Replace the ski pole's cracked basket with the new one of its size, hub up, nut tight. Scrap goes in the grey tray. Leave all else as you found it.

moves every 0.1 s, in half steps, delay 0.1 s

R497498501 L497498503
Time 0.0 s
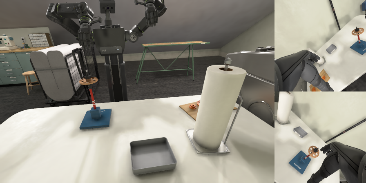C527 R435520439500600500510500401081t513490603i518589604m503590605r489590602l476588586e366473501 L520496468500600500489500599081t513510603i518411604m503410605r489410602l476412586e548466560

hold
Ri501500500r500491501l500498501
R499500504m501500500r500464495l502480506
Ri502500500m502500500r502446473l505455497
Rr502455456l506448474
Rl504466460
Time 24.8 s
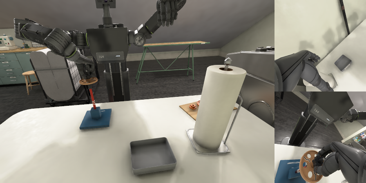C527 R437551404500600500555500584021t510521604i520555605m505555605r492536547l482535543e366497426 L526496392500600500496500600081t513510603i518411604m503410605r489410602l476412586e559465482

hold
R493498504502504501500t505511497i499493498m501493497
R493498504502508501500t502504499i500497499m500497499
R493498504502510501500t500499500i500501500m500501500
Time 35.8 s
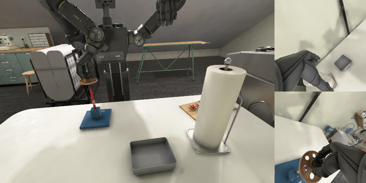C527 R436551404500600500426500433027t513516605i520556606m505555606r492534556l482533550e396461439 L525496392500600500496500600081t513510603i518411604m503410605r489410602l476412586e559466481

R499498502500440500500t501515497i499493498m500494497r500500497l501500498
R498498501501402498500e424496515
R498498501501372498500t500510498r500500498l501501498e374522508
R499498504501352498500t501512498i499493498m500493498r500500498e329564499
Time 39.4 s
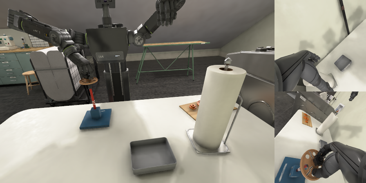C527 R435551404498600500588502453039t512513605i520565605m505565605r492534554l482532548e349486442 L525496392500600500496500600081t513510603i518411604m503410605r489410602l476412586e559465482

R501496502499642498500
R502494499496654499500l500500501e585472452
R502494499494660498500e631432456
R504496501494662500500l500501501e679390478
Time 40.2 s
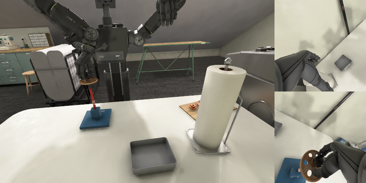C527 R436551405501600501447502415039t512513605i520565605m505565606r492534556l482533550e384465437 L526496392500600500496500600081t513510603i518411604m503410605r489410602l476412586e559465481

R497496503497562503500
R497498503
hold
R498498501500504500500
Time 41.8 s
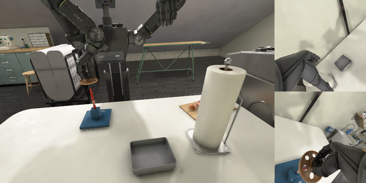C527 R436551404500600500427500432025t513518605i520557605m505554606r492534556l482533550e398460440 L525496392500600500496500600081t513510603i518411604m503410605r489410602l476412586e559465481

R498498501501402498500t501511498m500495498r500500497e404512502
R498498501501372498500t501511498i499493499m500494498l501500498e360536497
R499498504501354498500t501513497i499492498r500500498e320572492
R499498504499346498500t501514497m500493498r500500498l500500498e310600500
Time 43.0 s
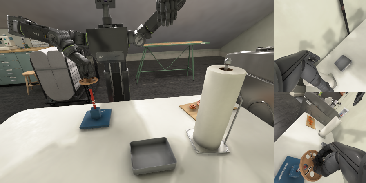C527 R436551404498600499598502480022t513521604i521556606m505555605r492533549l482533544e348492440 L526496392500600500496500600081t513510603i518411604m503410605r489410602l476412586e560466482

R498498506505348495500e568558431
R498498506505362495500e579532436
R498498508505390497500i498489497m500492497r499501499l500501499e575504449
R498498508504430499500e554492469
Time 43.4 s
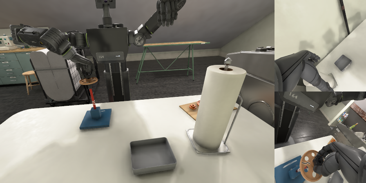C527 R436551404500600499583501556022t512522604i521556606m505555605r492534548l482534543e355502431 L526497392500600500496500600081t513510603i518411604m503410605r489410602l476412586e559466482

R496498507
hold
hold
hold
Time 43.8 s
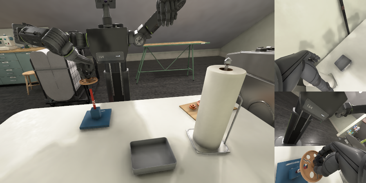C527 R436551404500600500568500573022t511521604i520556606m504555605r491535547l482535543e361502427 L526496392500600500496500600081t513510603i518411604m503410605r489410602l476412586e559466482

R497498505502502501500t503511497i499492497m500493498r500501500
R497498505502506501500t501505499i499496499m500497499
R497498505502508501500t500499500i500501500m500501500r500499500
R497498505502514501500t500499500r500499500
R497498503502532501500t501498500i500502500m500502500
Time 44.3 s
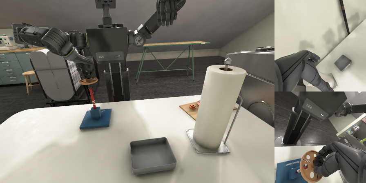C527 R436551404500600500570500572023t510520604i520556606m504555606r491535547l482535543e361502427 L526496392500600500496500600081t513510603i518411604m503410605r489410602l476412586e559466482

R497498503502558501500t501498500i500502500m500502500
R497498503502594501500t501496500i500505500m500505500e445474544
R497498503500624500500t501495500i499508499m501508499r500500503l500499501
R499498502500642500500i499508499m501508499r500499503l500498504
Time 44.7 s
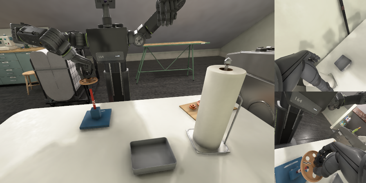C527 R436551404499600500587500550030t511518604i521560606m504560606r491535547l482535543e356500431 L525496392500600500496500600081t513510603i518411604m503410605r489410602l476412586e559466482

R501498504501646498500m502506499r500499506l500499503e467414564
R503496505499638496500t501499500i499501500m501501500l501499505
R502494507500628494500i500498500m500498500e517402539
R504494509499622496500r500500503l501499503e515450514
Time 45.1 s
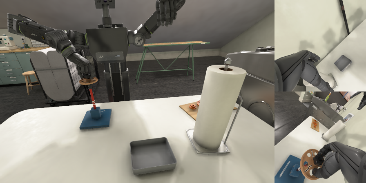C527 R435551404498600500596502474041t512514604i520567605m506568605r491533553l482533546e349488441 L525496392500600500496500600081t513510603i518411604m503410605r489410602l476412586e559466481

R502496507499630496500r500500502e524490486
R502496501499644498500l500500501
R501494496497656497500l500500501e591466451
R503494497494660498500e638430455
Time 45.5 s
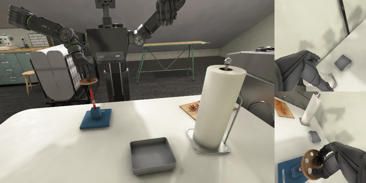C527 R435551405499600503556503417039t513514604i520565605m505565605r491533555l482533549e353482441 L525496392500600500496500600081t513510603i518411604m503410605r489410602l476412586e559466481

R504496501494662500500e683392479
R501498502495660505500e716376513
R499496502495654505500e703400524
R496494501495638505500e666440522
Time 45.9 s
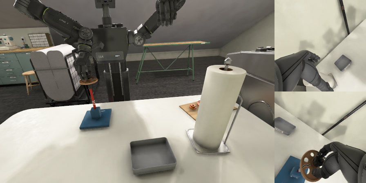C527 R436551405502600502472503404039t513514604i520565605m505565605r491533555l482533550e377468436 L525496392500600500496500600081t513510603i518411604m503410605r489410602l476412586e559465481

R498494501497596503500
R498496501497554503500
hold
hold
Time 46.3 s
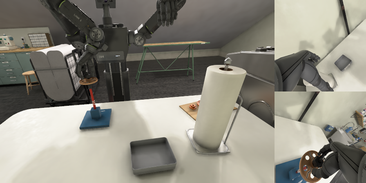C527 R436551404501600500422500437039t513514604i520565605m505565605r491533555l482533550e397461439 L526496392500600500496500600081t513510603i518411604m503410605r489410602l476412586e559465481

hold
R499498502500500500500
Rt500505500i500496500m500496500
R498500501500496500500
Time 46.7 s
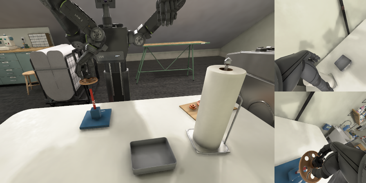C527 R436550405500600499420499440039t513514604i520565605m505565605r491533555l482533550e399461439 L526496392500600500496500600081t513510603i518411604m503410605r489410602l476412586e559465482

R496500501500492500500m500496500
R497498503500490500500t500504500i500496500m500496500
R498498501500490500500t500499500m500496500e497496505
R498498501500492500500i500496500m500496500
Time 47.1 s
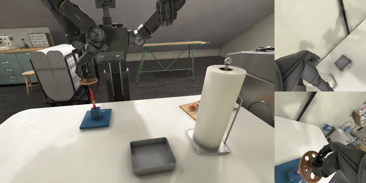C527 R436551404500600499422500437031t513517604i520561605m505560605r491533555l482533550e398461439 L526496392500600500496500600081t513510603i518411604m503410605r489410602l476412586e559465481

R498500501500492500500i500497500m500496500
R497500503500492500500i500497500m500496500
R497500503500478500500i500497500m500496500
R497498503500454500500t500502500i500501500m501500500
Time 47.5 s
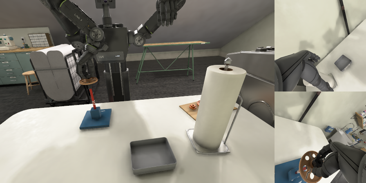C527 R436551404500600500425500434028t513516604i520557605m505556605r491533555l482533550e398460440 L525496392500600500496500600081t513510603i518411604m503410605r489410602l476412586e559466481

R498498501501420498500t500508499i500499500m500498499r500500499l500500499e427506502
R499498502501386498500t501513498i499496499m500496498r500500497l500500498e385522499
R499498502501362498500t501511498l501500498e342550494
R499498502501348498500t501510498m500494498l501501498e317582498
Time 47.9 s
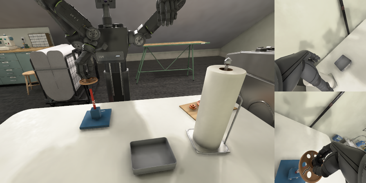C527 R436551404500600500454500411024t512520604i520556605m505555605r491533554l482533549e388461441 L526496392500600500496500600081t513510603i518411604m503410605r489410602l476412586e559466481

R499498504499344498500t501510498i499495499r500500498l501501498e315606505
R499498504498344499500t501511497i499494498m500493497r500500498
R499498504496350499500r500500498l500500498e384584524
R501498504497360497500t501512497i499491498m500491497r500500498l500500498e412592512
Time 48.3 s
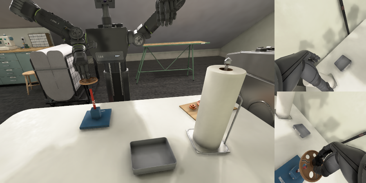C527 R436551404500600502537502407022t513522604i519557605m505555605r492534552l483533547e360474441 L525496392500600500496500600081t513510603i518411604m503410605r489410602l476412586e559465481

R501498504497368495500t501510498i500490498m500490497r500500498e430620492
R499498504499368496500t502509498r500501498l500500498e454640471
R497498505501360496500t503510498r500501498l500501498
R496498507503350497500t503511497i499490497
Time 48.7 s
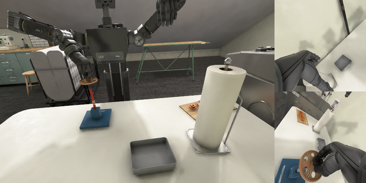C527 R436550404498600500591502459020t511523604i520556605m504554605r492534549l482533544e348491441 L525496392500600500496500600081t513510603i518411604m503410605r489410602l476412586e559466482

R498498508505344497500e556568434
R499498510505352495500e575540433
R497498510505368495500t501509498i498488497r500501499l500501500e584502441
R496498509505404497500e568482460
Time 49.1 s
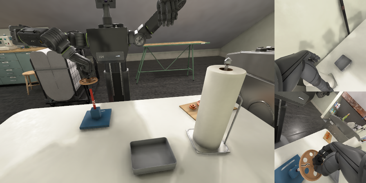C527 R436550403498600499592502539018t512524604i521557605m504553605r492534548l482534543e353504432 L526497392500600500496500600081t513510603i518411604m503410605r489410602l476412586e560465482

hold
R494498509502476501500
Rt504510497i498489497r500501499
hold
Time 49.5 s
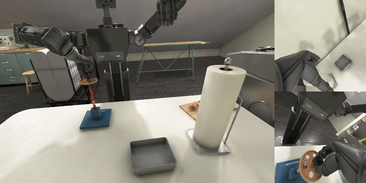C527 R437550404501600500569500572018t510524604i520556605m504553605r492535547l482535543e361502427 L526496392500600500496500600081t513510603i518411604m503410605r489410602l476412586e559465482

Rt506511497m501494498
Rt504507499i499493499m501496499
R494498507501502502500t501502500i500498500m500499500
R492498506501506502500t500499500i500501500m500501500
R492500506502508501500t500498500
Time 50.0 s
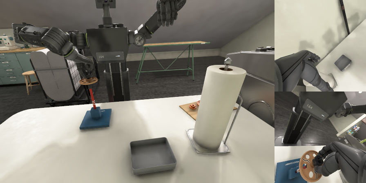C527 R436550404500600500569500572020t510523604i520557606m504553605r492536547l482535543e361501427 L526497392500600500496500600081t513510603i518411604m503410605r489410602l476412586e559465482

R494500507502516501500t501498500i500502499m500502499
R496500507502536501500t501497500i500502499m500501499
R497500505501564502500t502493500i500506499m501508499r500499502l500500501e462488527
R498498506502598501500t503491500i500508500m501509500r500499503l500498504
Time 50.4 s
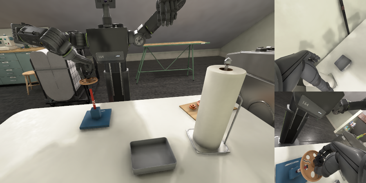C527 R436550404500600499578500563026t510520604i520560605m503557605r492536547l482535543e359501428 L525496392500600500496500600081t513510603i518411604m503410605r489410602l476412586e559465482

R499498504502626501500t502495500i500507500m502509500r500498506l500499503e439456559
R501496504502642499500i500503501m501504501l501498505
R500496506501644496500i500499500m501500500e473408563
R502494507501636496500r500500502
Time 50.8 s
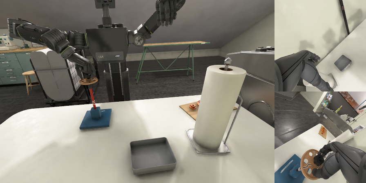C527 R435551404498600500600502500040t512514604i520567605m505567605r492534552l482533547e350495436 L525496392500600500496500600081t513510603i518411604m503410605r489410602l476412586e559466482

R502496509501624496500t501500501i500498500r500500502e520404536
R502496509501624496500m500499500l500500501e524446512
R502498507499634498500r500500502e537468487
R502496501497646497500
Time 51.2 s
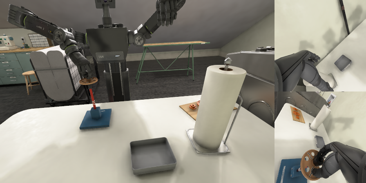C527 R435551405498600502576502435039t512514605i520565605m506565605r492534554l482533549e351481443 L525496392500600500496500600081t513510603i518411604m503410605r489410602l476412586e559465481

R503494497495654497500e598456455
R502494499494656498500e633438458
R504496501496656501500e673408479
R501498502495644503500e688398508
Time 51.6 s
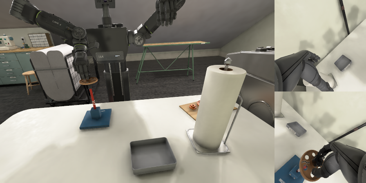C527 R436551405501600502503502400038t513514605i520565605m506565605r492534556l482533550e363475438 L525496392500600500496500600081t513510603i518411604m503410605r489410602l476412586e559465481

R499496502495618505500e664416520
R498496501495584505500e619446521
R496496501497548503500
hold
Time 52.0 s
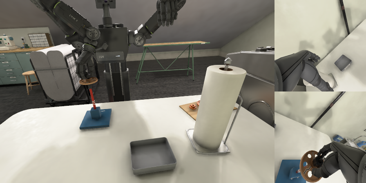C527 R436550405501600500445500417038t513514605i520565605m506565605r492534556l482533550e388462439 L526496392500600500496500600081t513510603i518411604m503410605r489410602l476412586e559466481

hold
hold
hold
R499498504500498500500t500503500i500497500m500498501
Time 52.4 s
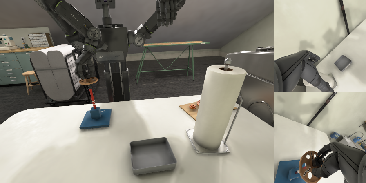C527 R436550404500600500440500420038t513514605i520565605m506565605r492534556l482533550e392461440 L525496392500600500496500600081t513510603i518411604m503410605r489410602l476412586e559465481

R497498503500494500500t500505500i500495500m500496501
R498500501500492500500t500505500i500495500m500495500
R496500501500492500500t500505500i500495500m500494500
R498500501500492500500t500505500i500494500m500494500
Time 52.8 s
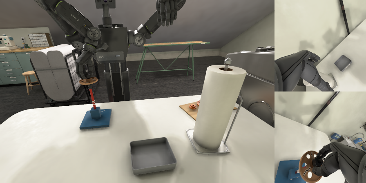C527 R436550404500600500442500418030t513518605i520560605m506560606r492534556l482533550e391461440 L526496392500600500496500600081t513510603i518411604m503410605r489410602l476412586e559466482

R498498501500490500500t500500499i500494500m500495500
R498498501498490499500i500494500m500499500
R498500501499486498500t500505499i499498499m500497499
R499500504501466498500t501512498i499496499m500495498r500500498l500500499e476498506
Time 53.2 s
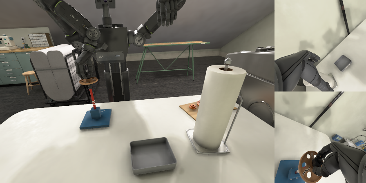C527 R436550404500600500447500415026t513518604i520556606m505557606r492534556l482533550e390461440 L525496392500600500496500600081t513510603i518411604m503410605r489410602l476412586e559466481

R499498504500440500500t501517497i499495498m500493497l500500498
R499498504500402500500t501515497i499494498r500500497l501500498e394530501
R499498502500372500500t501513497i499493498l501500498e340576494
R499498502501354498500i499492498m499492497r500500498l501500498e317608498
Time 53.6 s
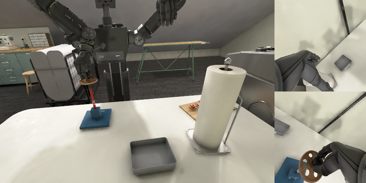C527 R436550404500600500481500402022t512522604i520557605m506557606r492534553l482533548e383461441 L526496392500600500496500600081t513510603i518411604m503410605r489410602l476412586e559465481

R497498503499346498500t502513496i499490497r500500498l500500498e328620511
R497498503499354498500m499491497r500500498l500500498
R497498503497364497500m500491497r500500498l500500498e411578518
R499498504497372495500r500500498
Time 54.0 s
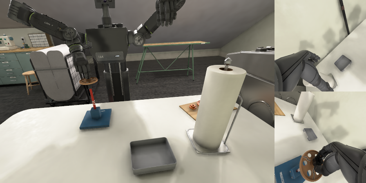C527 R436551404499600502560502420020t511524604i520557605m504556605r492534551l482533546e356477441 L525496392500600500496500600081t513510603i518411604m503410605r489410602l476412586e559466482

R499498502499376496500
R499498502499376496500t504510497i499489497r500501498l500501499
R499498504501368496500
R498498506503356497500
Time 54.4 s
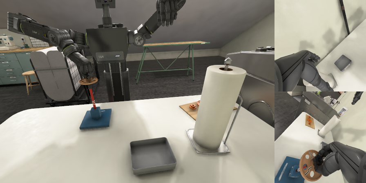C527 R436550404498600500597502477020t511525604i520557605m505556605r492534549l482533544e348489441 L526496392500600500496500600081t513510603i518411604m503410605r489410602l476412586e560465482

R498498506503352497500e556564434
R498496508505358495500t504510498i498488497r499501499l500501499
R498494508505394495500
R496490509505438497500
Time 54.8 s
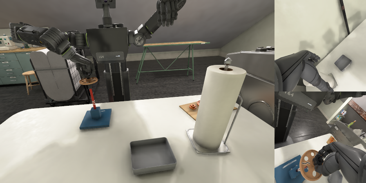C527 R436550404499600499585501552019t511525603i521557605m505555605r492535548l482534543e355500431 L526497392500600500496500600081t513510603i518411604m503410605r489410602l476412586e559466482

R496482509
R494474509
R494464507t507513497i498488497r500501499
R494456507e506478502
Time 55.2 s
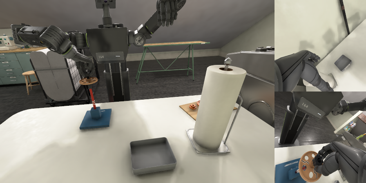C527 R436548404500600500575500567018t511524604i521556605m505553605r491535547l482535543e359502428 L526496392500600500496500600081t513510603i518411604m503410605r489410602l476412586e559466482

R497450505e508474502
R497446505e510468503
R497456505e507470504
Rt504512496m500497499
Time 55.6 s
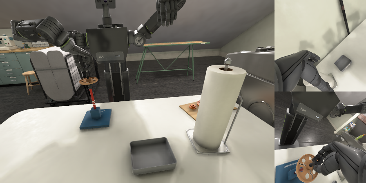C527 R436540404500600500574500567018t514524605i521556606m505552604r491536547l482535543e360498429 L525496392500600500496500600081t513510603i518411604m503410605r489410602l476412586e559466482

Rt501509497i498490497m500499500
Rm500500501
hold
hold
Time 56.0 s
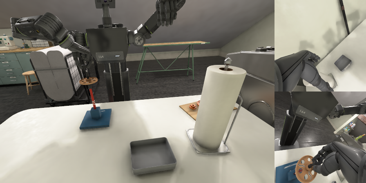C527 R436538404500600501575500567019t514523604i521556606m505552605r491536547l482535543e360496429 L525496392500600500496500600081t513510603i518411604m503410605r489410602l476412586e559465482

hold
hold
hold
R501498502
hold
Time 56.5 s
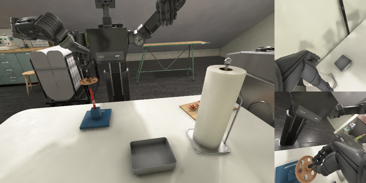C527 R436538404500600501575500567019t514523604i521556606m505552605r491536547l482535543e360496429 L525496392500600500496500600081t513510603i518411604m503410605r489410602l476412586e559465482

hold
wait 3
Lr500504501
Rt501510498m501499499 Li501500500m501500500r500524499l501513505
Li502500500r501551481l504539502
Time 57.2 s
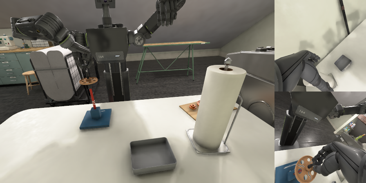C527 R436538404500600501575500567019t514523604i521556606m505552605r491536547l482535543e361496429 L525496392500600500496500600081t513510603i518411604m503410605r489411602l476412586e559465482

Lm502500500r502551460l506554481
Lr503530456l504541462
Lr502508470l503517463
hold
